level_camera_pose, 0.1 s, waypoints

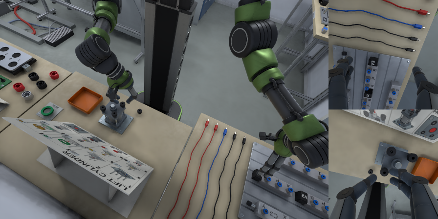R -109 573 428, -3 100 2, -100 -3 9, 27, tips 0 -23 146, 12 21 146, -12 21 147. L 435 586 224, 0 100 0, 36 0 93, 126, tips 0 75 145, 12 -74 147, -12 -74 147. Base. Camera 726, 9 82 56, 99 -10 0
R473643357497600502400497509027t500500500i500500500m500500500 L609647306500600500536500593126t500500500i500500500m500500500 B500500500

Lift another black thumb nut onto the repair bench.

R472643357496600503416495555027 L609646306
